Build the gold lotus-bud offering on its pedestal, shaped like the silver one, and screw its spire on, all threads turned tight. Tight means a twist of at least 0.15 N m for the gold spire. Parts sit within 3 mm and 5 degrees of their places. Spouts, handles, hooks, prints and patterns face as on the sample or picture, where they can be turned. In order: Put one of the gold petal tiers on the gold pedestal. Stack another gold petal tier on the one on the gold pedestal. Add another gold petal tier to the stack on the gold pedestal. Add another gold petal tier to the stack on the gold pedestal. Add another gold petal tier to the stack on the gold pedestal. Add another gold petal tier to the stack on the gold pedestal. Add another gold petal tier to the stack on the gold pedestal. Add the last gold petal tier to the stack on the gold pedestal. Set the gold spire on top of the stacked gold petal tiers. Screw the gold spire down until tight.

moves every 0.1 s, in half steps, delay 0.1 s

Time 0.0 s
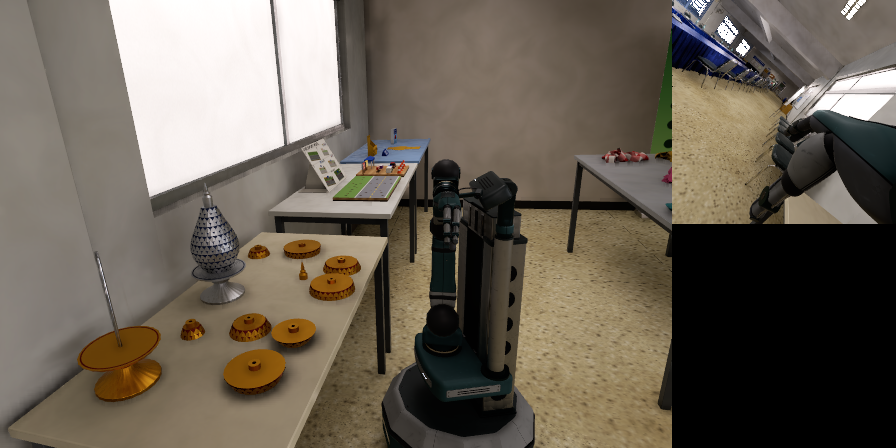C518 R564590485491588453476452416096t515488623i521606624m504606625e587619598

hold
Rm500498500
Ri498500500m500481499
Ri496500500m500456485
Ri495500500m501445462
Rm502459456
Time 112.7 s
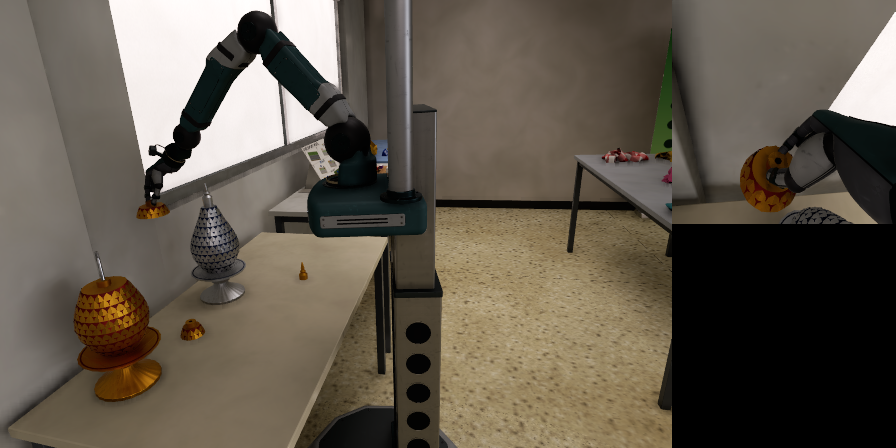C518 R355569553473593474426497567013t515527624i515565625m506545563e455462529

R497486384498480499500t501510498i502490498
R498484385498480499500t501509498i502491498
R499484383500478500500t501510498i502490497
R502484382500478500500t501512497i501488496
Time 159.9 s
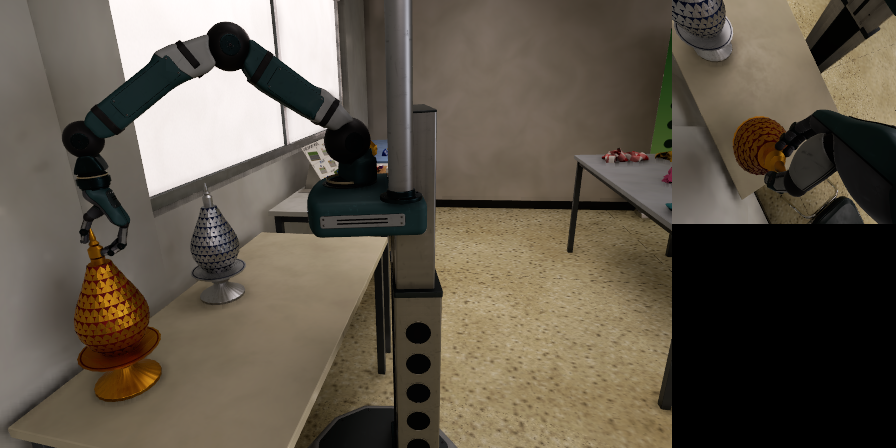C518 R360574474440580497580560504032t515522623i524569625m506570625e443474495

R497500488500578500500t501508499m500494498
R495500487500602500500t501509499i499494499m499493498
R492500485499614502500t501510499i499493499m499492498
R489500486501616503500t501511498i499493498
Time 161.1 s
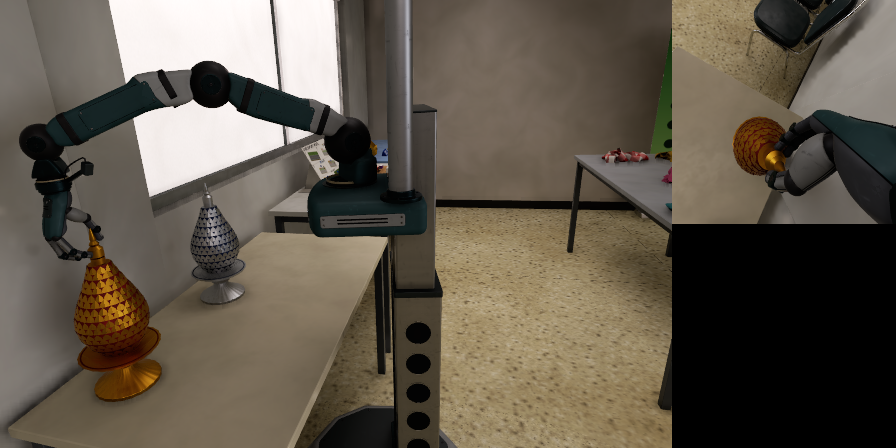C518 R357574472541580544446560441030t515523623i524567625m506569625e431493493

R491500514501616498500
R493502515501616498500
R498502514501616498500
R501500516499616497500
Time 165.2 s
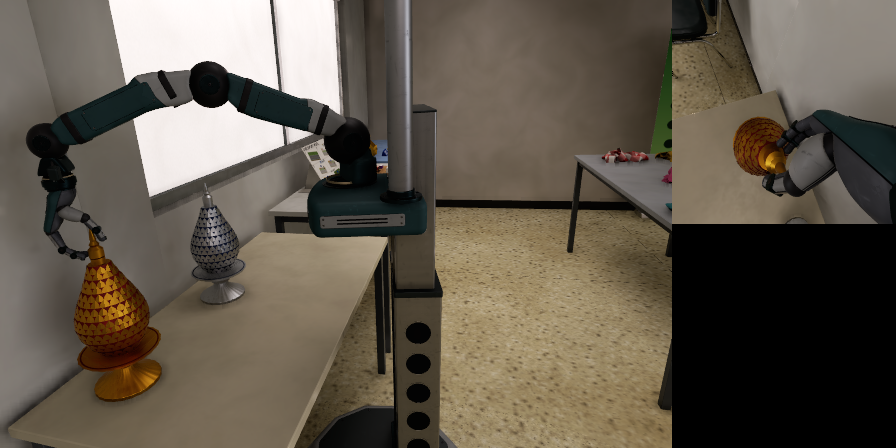C518 R356574473556580524427560469044t515517625i524576625m507576625e430493495

R510500487500384500500
R513500491500384500500
R514500493501384498500t499500499
R514500498501386498500
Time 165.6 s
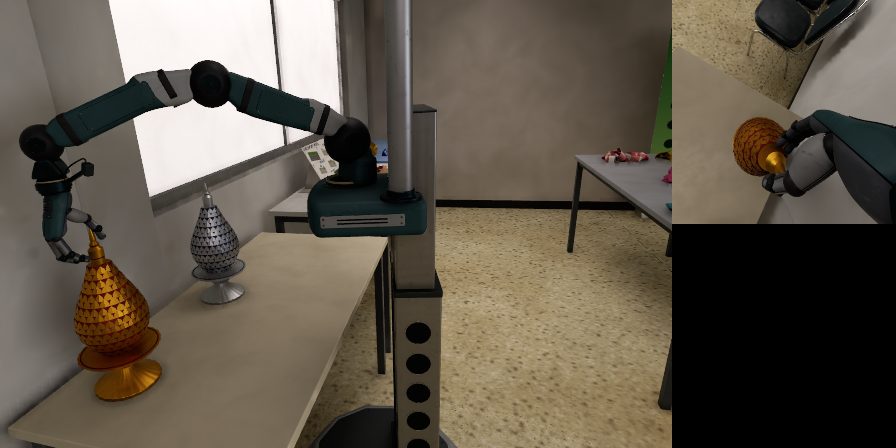C518 R357574472519580557475560424044t516517624i524576625m507576625e433491491

R515500500500386500500
R514500502500384500500
R515498507500384500500
R514500509500386500500
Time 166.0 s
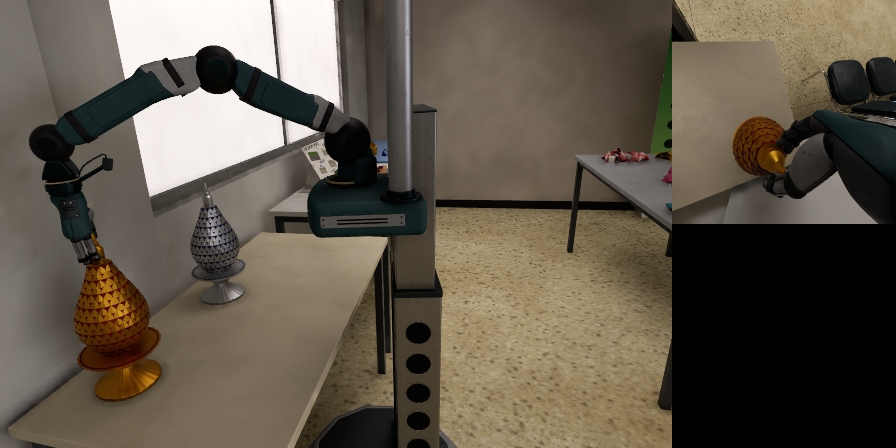C518 R358574472470580552540560431044t515517624i524576625m507576625e438483491

R512500512500384500500
R509500513500384500500
R507498514500388500500t500505500i500495500m500496500
R503500512500408500500t500510500
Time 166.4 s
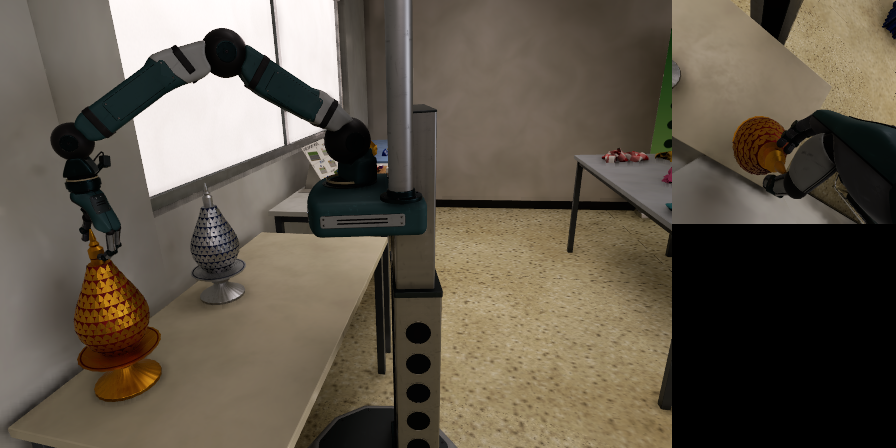C518 R359574473441580513578560483042t515518624i524575625m507575625e442476494

R499500511500432500500t500506501i500495500m500496500
R499500506500462500500t500497500i500495500m500496500
R501502503500484500500i500498500m500496500
R500502500500496500500t501504500i500499500m500499500
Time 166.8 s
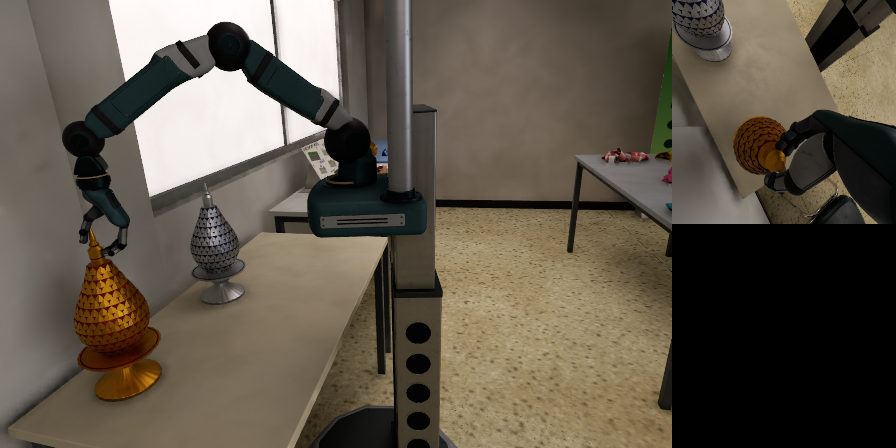C518 R360574474440580493579560509036t515519624i524570625m507570625e444474495

Rt501513498i500498499m500499499
Rt501510499m500498499
R500500500500500500500i500495499m500495499
R500500500500504500500t500507499
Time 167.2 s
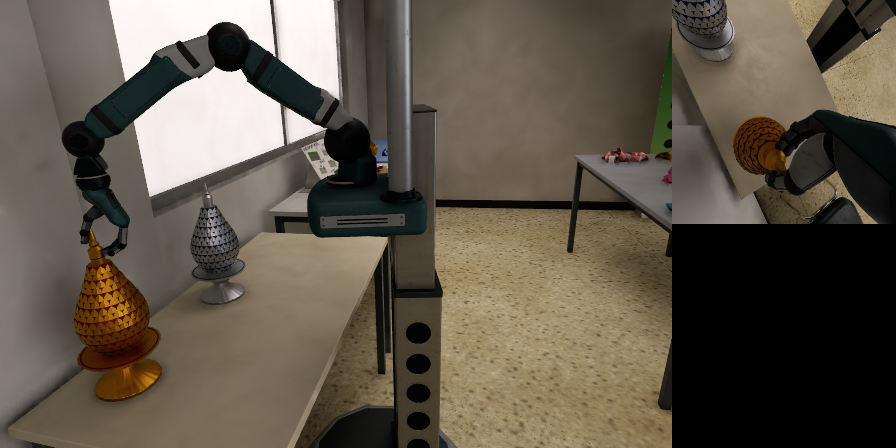C518 R359574474440580493579560510032t515523624i524570625m507571625e443474495

R502502496500524500500t500508499i499494499m500494498
R501502494499548502500t500509499m500494498
R499502488499578502500t501510499m499493498
R496502485499602502500t501511498i499495499
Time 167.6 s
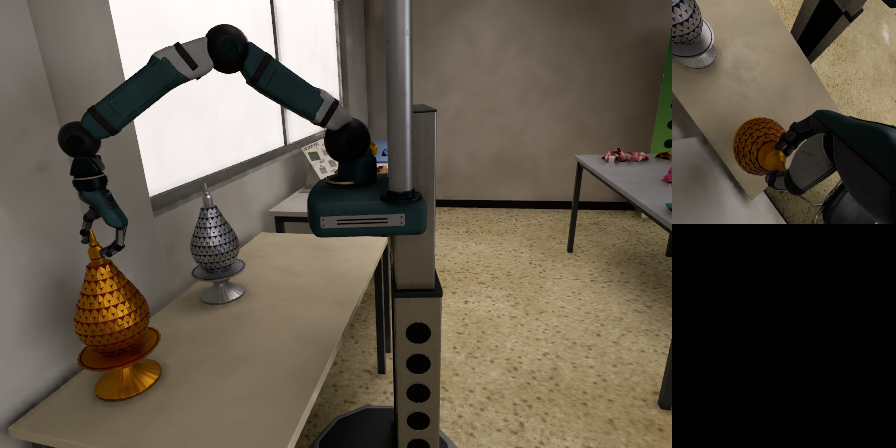C518 R359574473442580513579560484031t515523624i524569625m507571625e442476494

R492502485499614502500t502512498i499494499m499492498
R491502487499618502500t501513497
R488502488499618502500
R485502491501618503500
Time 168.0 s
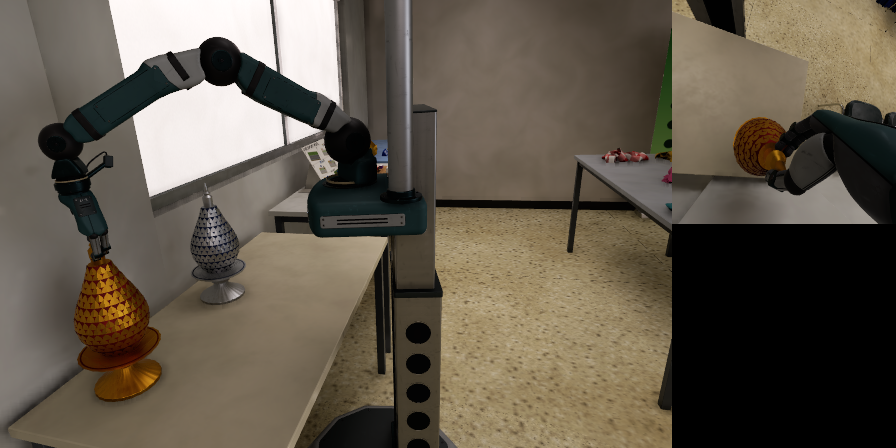C518 R359574472470580552541560431030t515524623i524569625m506570625e437483491

R483502494501618503500
R484502497501616503500
R484502501502618501500
R485502504500616500500
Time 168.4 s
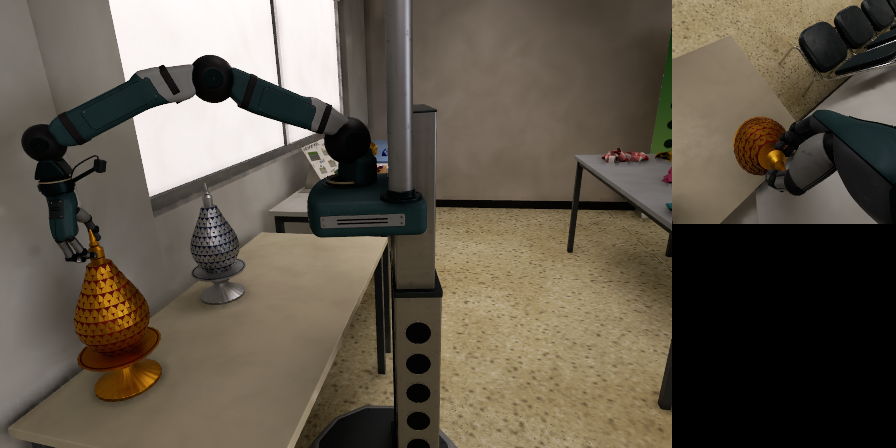C518 R357574472519580557476561424030t515524623i524569625m506571625e432491492

R486502507500616500500
R487502509500618500500
R490502511500616500500
R493502515501616498500
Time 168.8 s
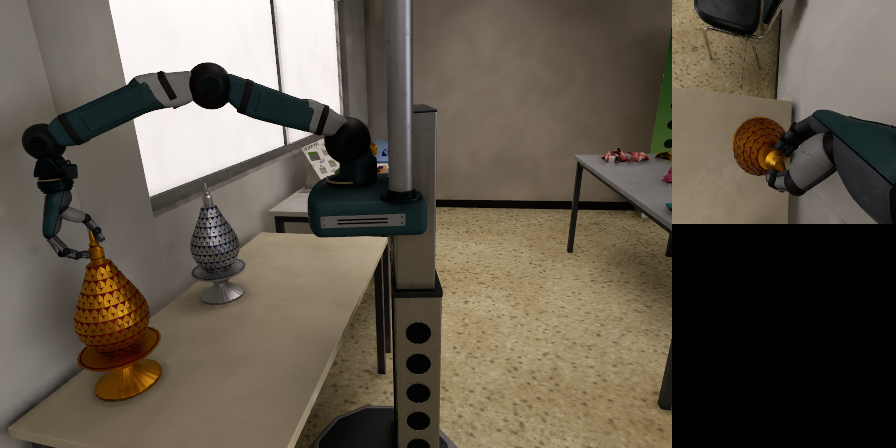C518 R356574473554580524426560468030t514524623i524568625m506570625e431492495

R495502515501618498500
R500502515499618497500
R504502515499618497500
R507502514499618497500
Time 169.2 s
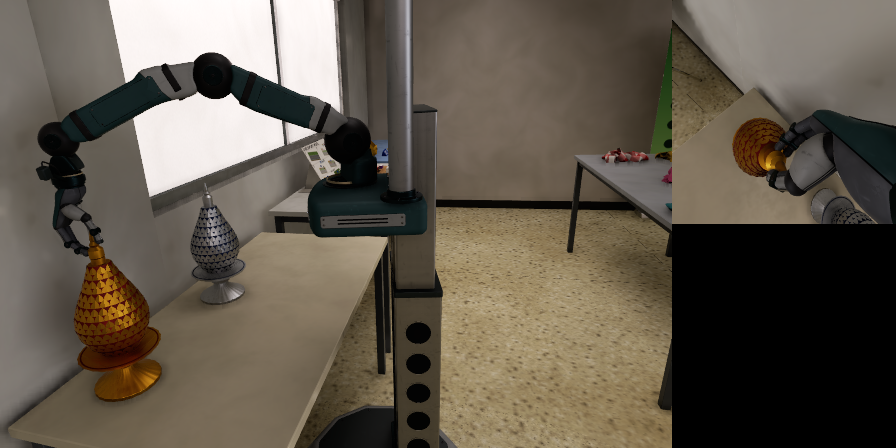C518 R356574474553581474427559533029t514525623i524568625m506570625e433486499

R509502513499616497500
R511502510500616496500i499494498m501491497
R515502507500616496500
R515502505499616497500
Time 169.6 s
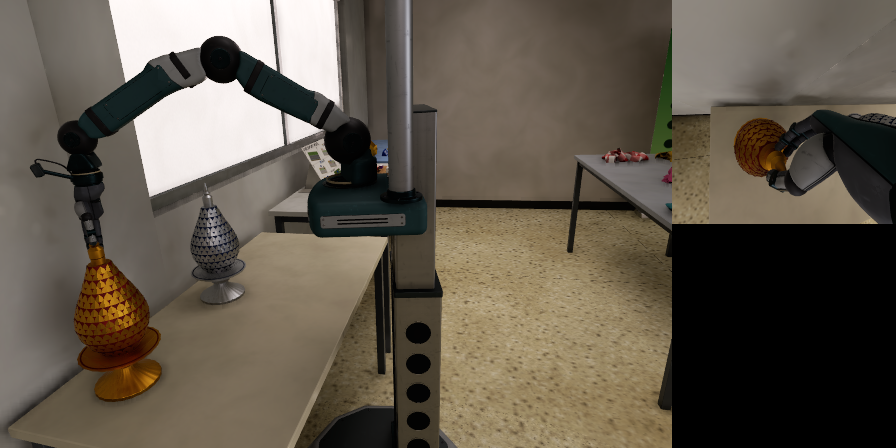C518 R357574475516580442476560576029t514525623i523567625m507571625e438478501

R515502500499616497500i499495499m500492498
R515502496499616497500
R514502493498616499500
R513502491500612500500m499491498
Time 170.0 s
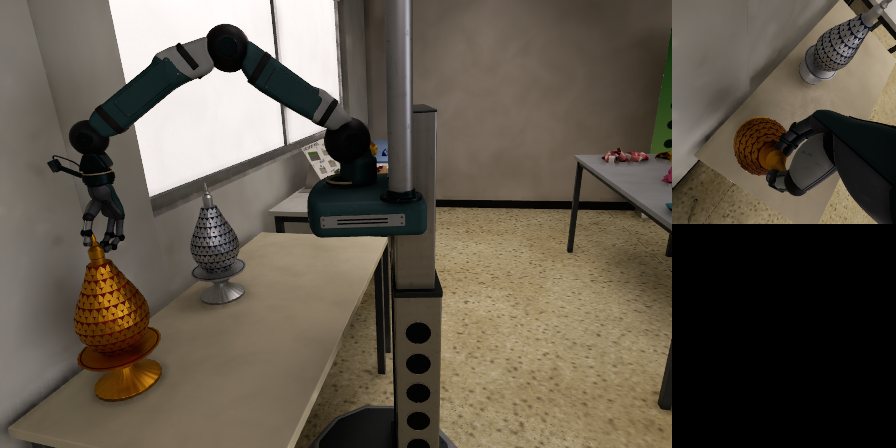C518 R359574475468580449542560568030t514524623i524568625m507571625e443473499

R509502491500592500500
R506502492499568502500t501509499i499496499m500493498
R503502495499540502500t500503500i500499500m500498500
R502502496499516502500t500499500i500501500m500502500
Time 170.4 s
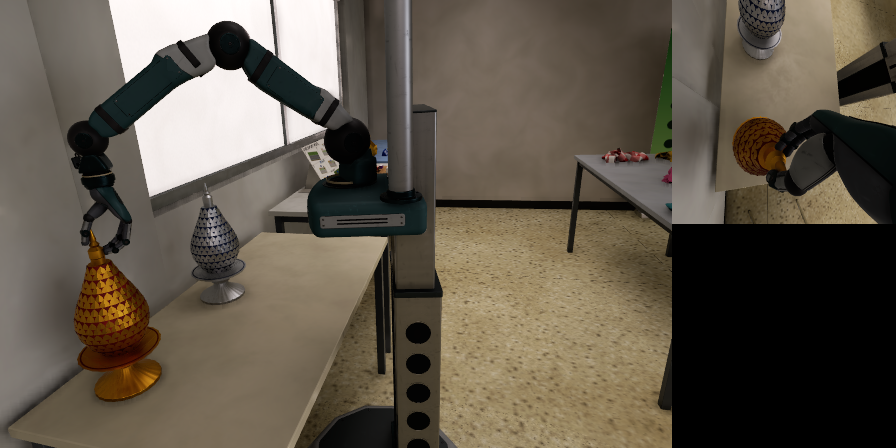C518 R359574474448580472571560538031t514524623i523568625m507570625e443473497

Rt500497500i500503500m500504500
Ri500504500m500505500
R500500500t500499500
R500500500499500502500m500501500
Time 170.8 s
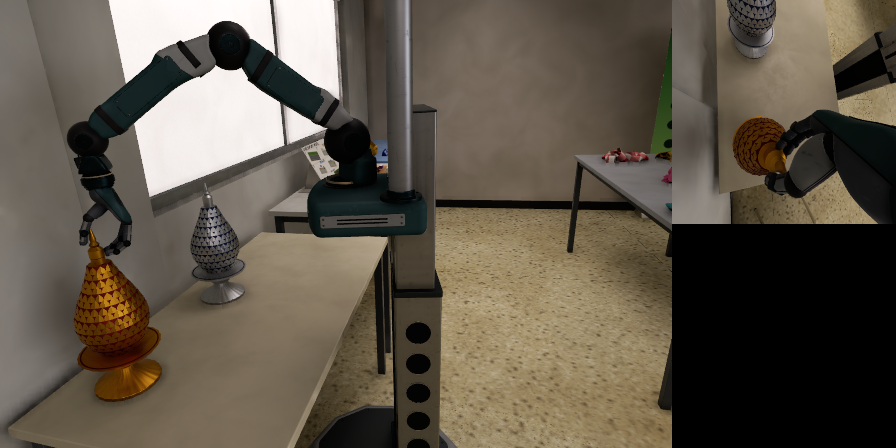C518 R359574474447580472571560537038t514520623i524572625m507575625e444473497

hold
R500500500500496500500
R498500504500476500500
R495500506500452500500
R491498509499422502500
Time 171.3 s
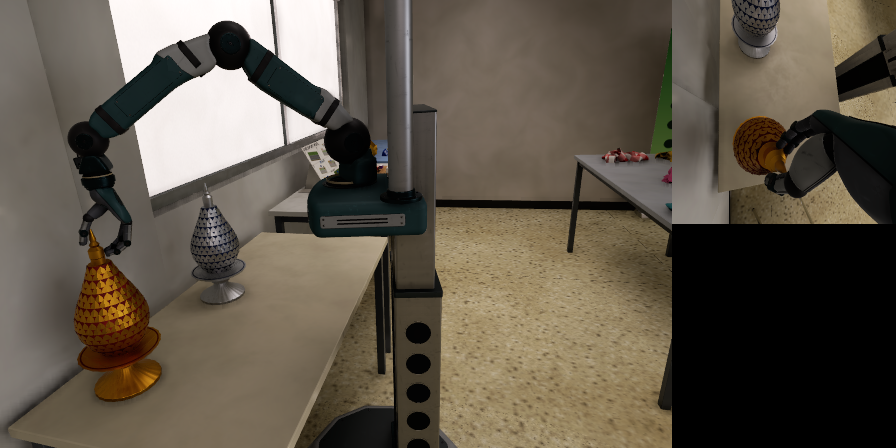C518 R359574474450580466566560545039t514520623i524572625m507575625e443473498

R489500510499398502500
R487500509500386500500i500503500
R484500506500384500500t501499500m500501500
R484500501500384500500
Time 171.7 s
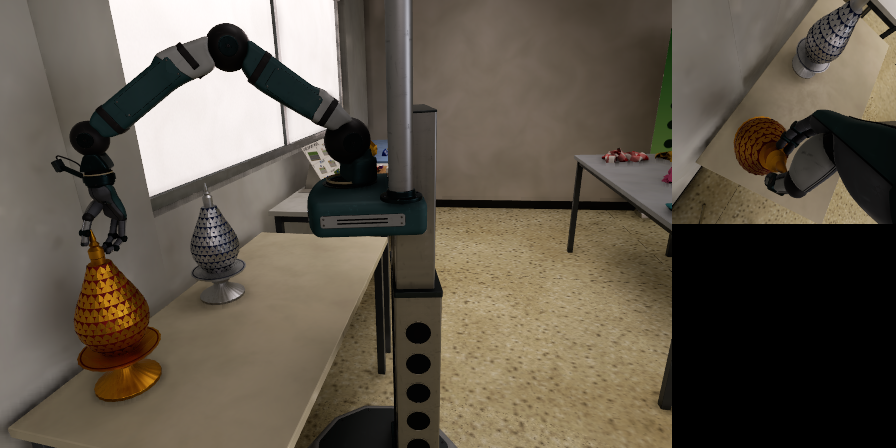C518 R358574475486580441519560578039t514520623i524574625m507575625e440476500

R486500498500384500500
R485500495500384500500
R486500491500384500500t500499500
R490500489500384500500
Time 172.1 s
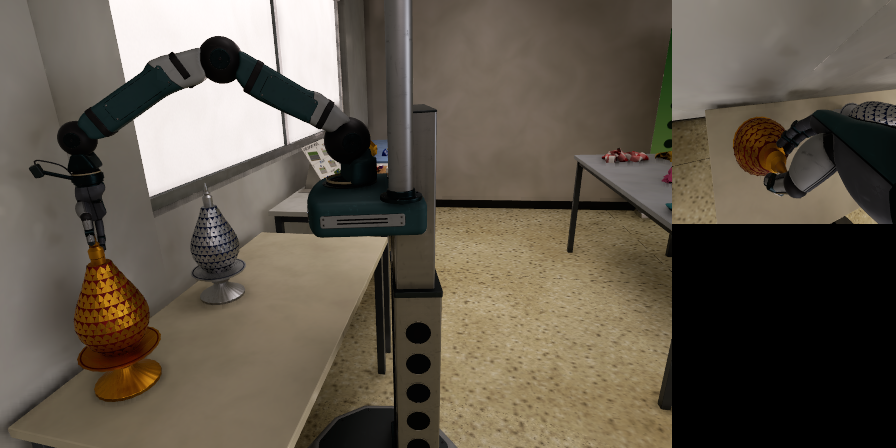C518 R357574475535580451455560566041t515519623i524575625m507576625e435483500

R492500488500384500500t500499501
R495500487500384500500
R497500483500384500500
R501500483500384500500
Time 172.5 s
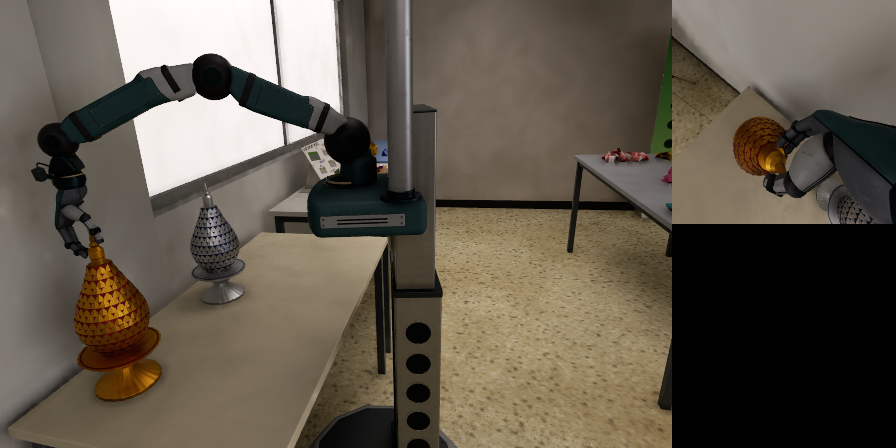C518 R356574474560580493421561510043t515518624i524575625m507576625e431491497

R505500485500384500500t500501500
R506500487500384500500
R510500489500384500500
R513500491500386500500
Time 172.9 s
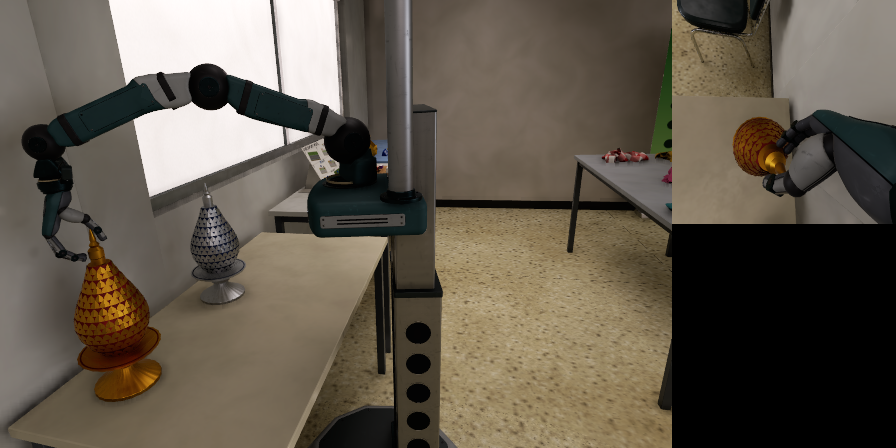C518 R357574472545580540441560447043t515517624i524575625m507576625e431493493

R514500493501386498500t500502499
R515500496501384498500
R516500499500384500500
R514500502500384500500
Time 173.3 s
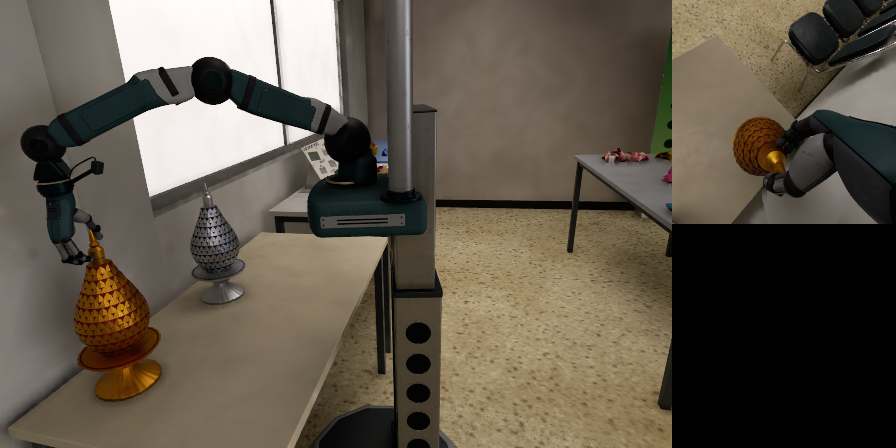C518 R358574472501580560500560420042t515519624i524575625m507576625e435487491

R515500507500384500500t499501500
R514500509500386500500
R512498512500386500500
R509498513500384500500
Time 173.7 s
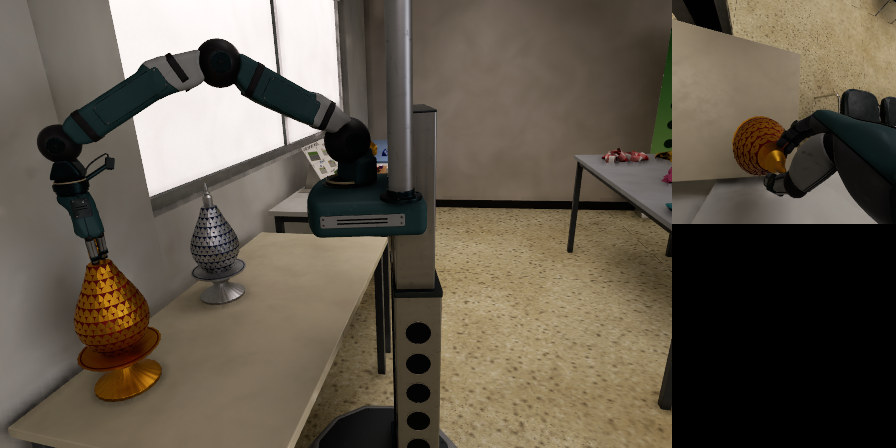C518 R359574472455580540559560447042t515519624i524575625m507576625e440479492

R507500514500388500500t500499501i500496501m500496501
R503500512500408500500t500498501
R500500509500432500500i500495500m500495500
R500500504500462500500i500494499m500494499
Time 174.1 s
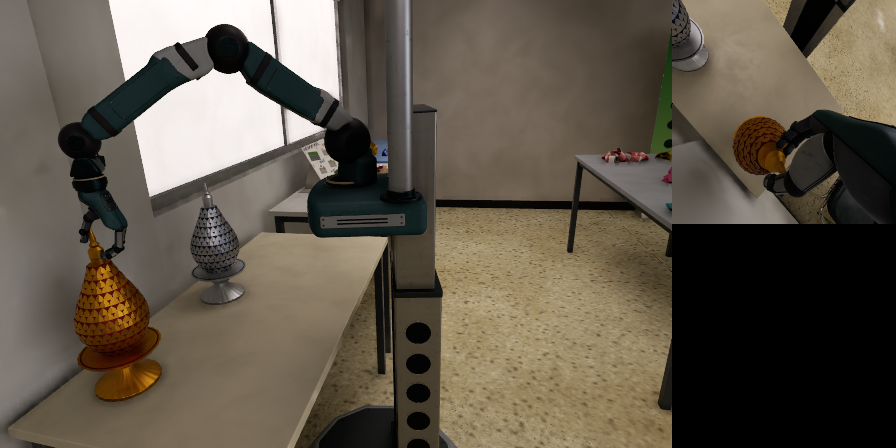C518 R360574473439580500580561500040t514517624i524572626m507573626e443474495

R499500502500484500500t501504499i500497499m500498499
Rt501508499i500496499m500498499
Rm500498499
Rt500506499i499496499m500496499
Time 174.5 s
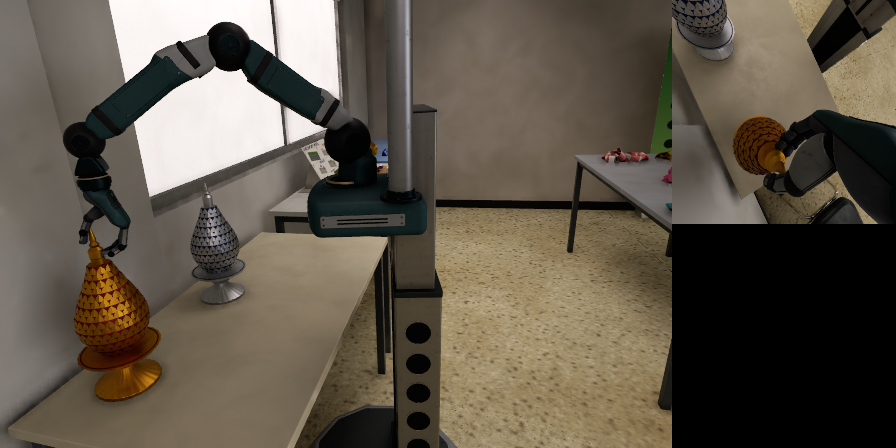C518 R359574473440580493579561510034t515521624i524570625m507570625e443474495

R500500500500500500500t500506499i499495499m500495498
R500500500500504500500t500507499i499494499m500494498
R499500497500524500500t500507499
R499500493499550502500t500508499i499494499m500494499
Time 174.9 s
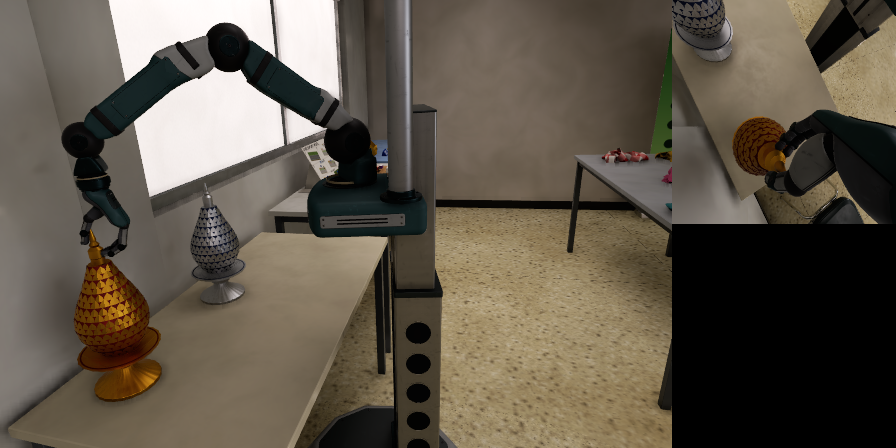C518 R360574473440580497580560504032t514522623i524568625m507570625e443475495

R497500488499580502500t501509499i499494499m499493498
R495500487500604500500t501510499i499493499m499492498
R492500485500614500500
R489502486501618503500t501511498i499492498m500492497
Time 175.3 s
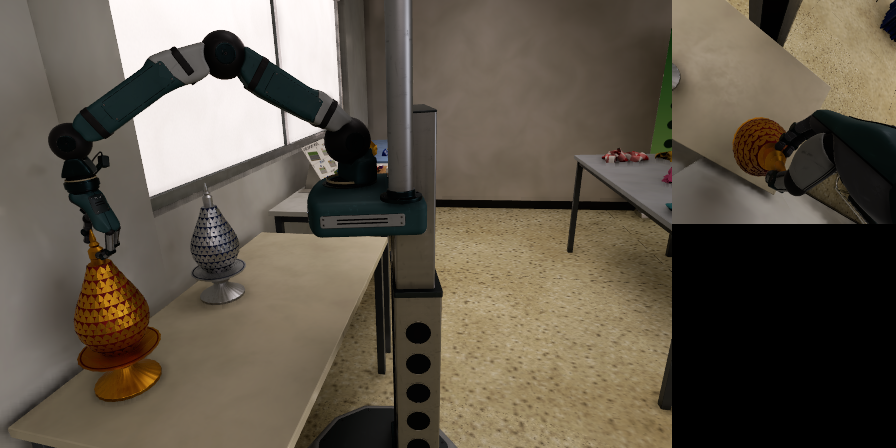C518 R359574472453580536565559453031t515523624i524568626m506570625e440480492

R487502490501618503500
R485502493501616503500t501513497i499491497m500491497
R485502495501608503500t501514497m500490497
R487500499501598503500t501515497i499491497
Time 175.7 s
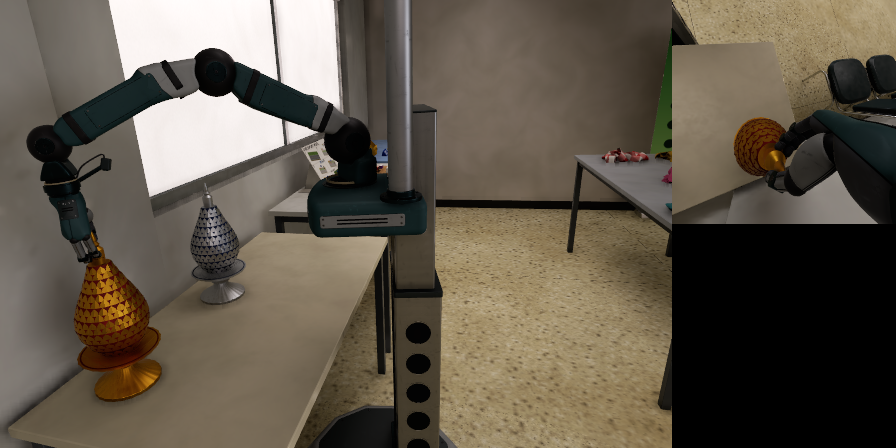C518 R358574472495580560509560421030t515523623i524568625m506569625e434488491

R488500501501586503500
R490500502499578502500
R492500503500572500500
R492500503501568498500
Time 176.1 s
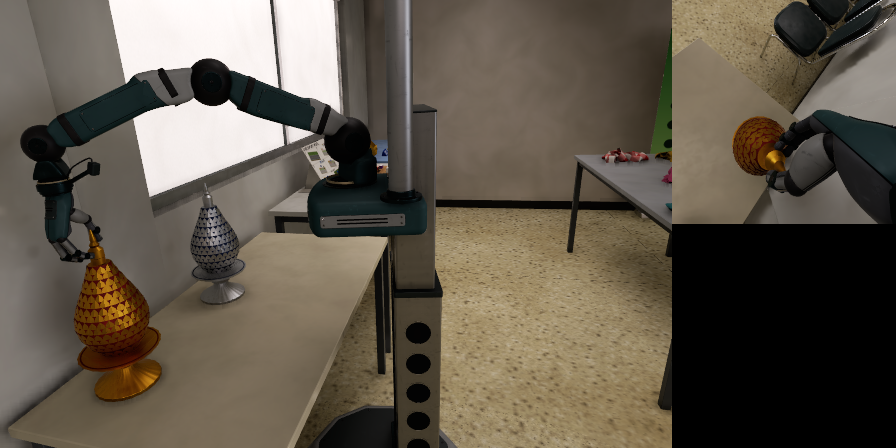C518 R357574472528580553462560429029t514524623i524567625m506570625e432492492

R492500503501564498500
R494500504501558498500
R496500505501552498500
R497500503501544498500
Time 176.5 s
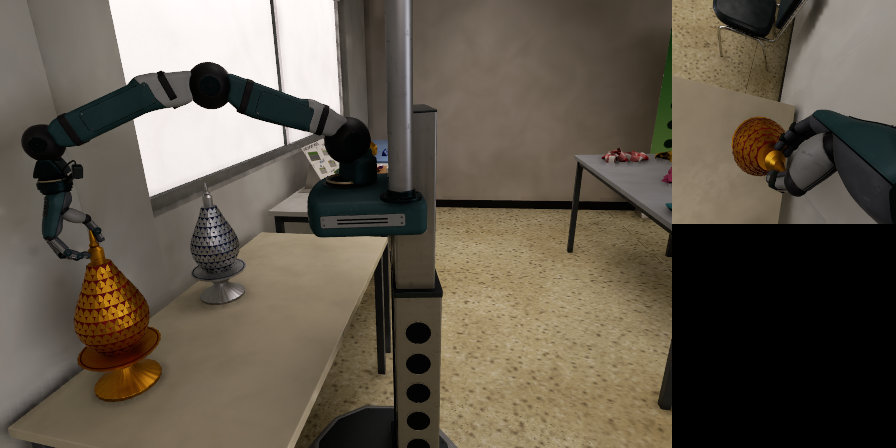C518 R356574473547580536436559451029t514524623i524567624m506569625e431493494

R497500503502536496500
R497500501502526496500t502512498i499493499m500492498
R498500499502516496500t501504499i500498499m500497499
R500500500502508496500t500499500i500501500m500501500
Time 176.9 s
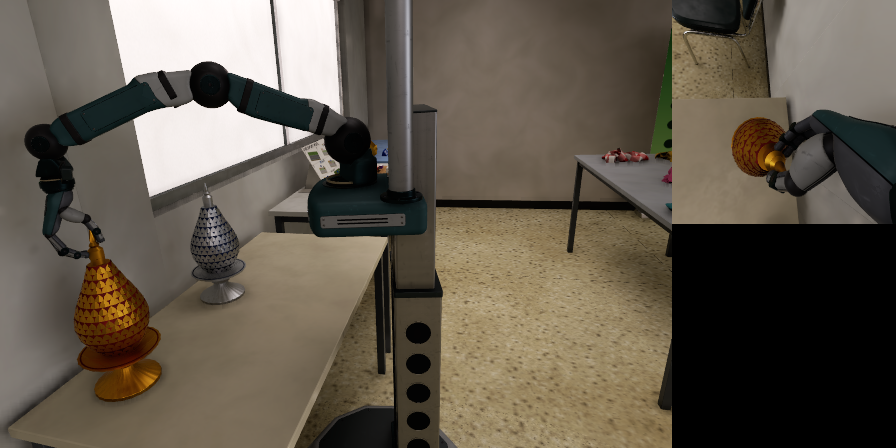C518 R356574473553581526427559465029t513523623i524567625m507569625e431492495

Rt500497500i500504500m500503500
Rt501497500i500504500m500504500
hold
Rm500502500
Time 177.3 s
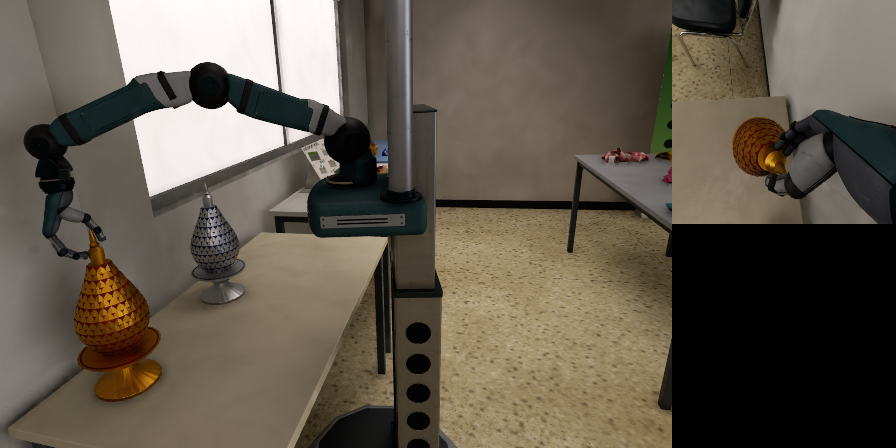C518 R356574473555580525427560467037t514519623i524571624m507573625e430493495

R500502500500498500500
R503502499497494512500
R509502500493486525500
R515502500492478540500
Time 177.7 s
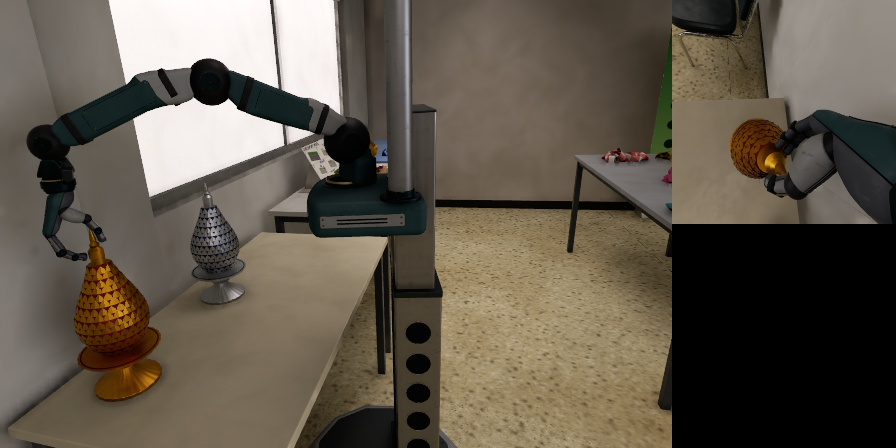C518 R356575472546585526424553462038t514519623i524571624m507574625e434487496

R517504501491472553500t500501500i500503500m500502500
R516506503491470562500t501500501i500504501
R516508503494470565500t501504501i500497501m500494500
R513510501497476558500t501510501i500490501m500489500
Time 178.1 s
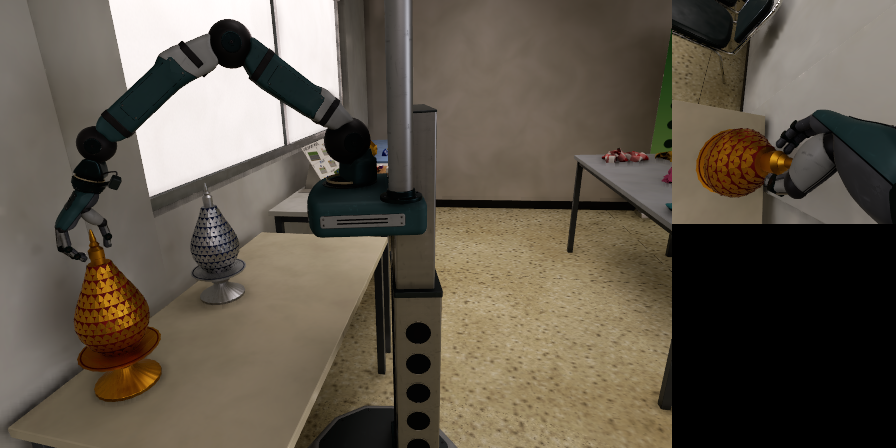C518 R358577473501597526420517443039t514520624i524573625m507574625e447469498

R509508500499482544500t501511500i499489500m500489500
R503506499501490527500t501507499i499497499m500498499
R501504498500494513500t502516496i498495498m499495497
R500504500t503527490i498490496m499489495
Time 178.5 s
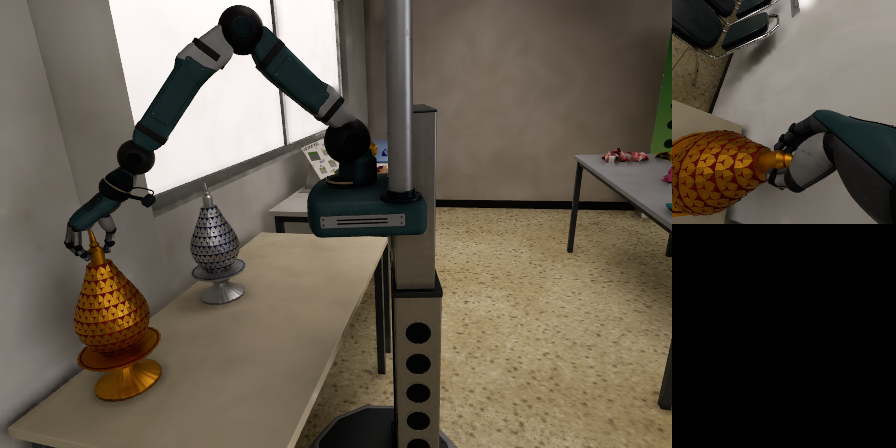C518 R358578473477594525423499436025t515526624i524566625m506567625e451466499

Rt503529489i498488496m499488495
Rt503529489i498485495m500485494
hold
hold
R496502498496506498500
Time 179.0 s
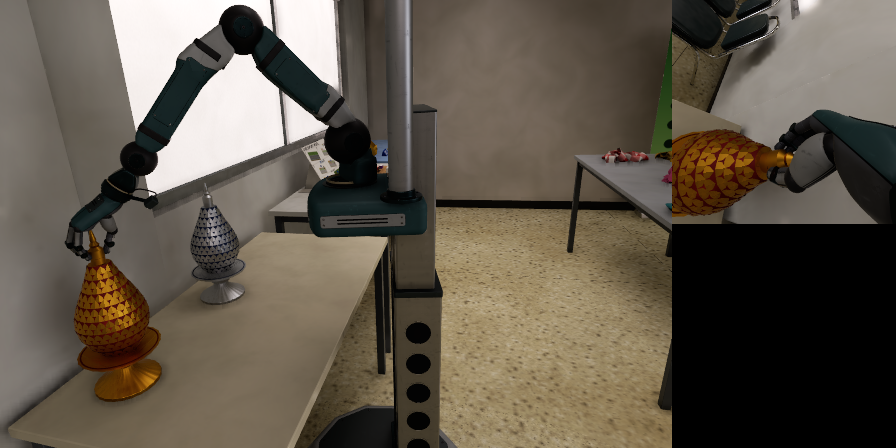C518 R359578473477594525424498435023t515528624i523566625m506567625e451466499

R496500498492512494500
R496500500486518491500
R493500501485522491500
R493500501481526489500
